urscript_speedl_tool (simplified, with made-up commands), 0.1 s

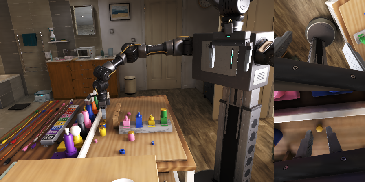R -237 527 1162, 0 100 0, -13 0 99, 29. L 325 147 714, 0 100 0, -72 0 69, 110. Base. Camera 580, -2 30 95, 100 5 0

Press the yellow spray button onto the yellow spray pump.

right: speedl(in_tool([0.000, 0.000, 0.000, 0.00, 0.00, 0.00]), a=5)
right: rq_move(187)
left: speedl(in_tool([0.000, 0.000, 0.000, 0.00, 0.00, 0.00]), a=5)
left: rq_move(0)
set_base([0.000, 0.000, 0.00])
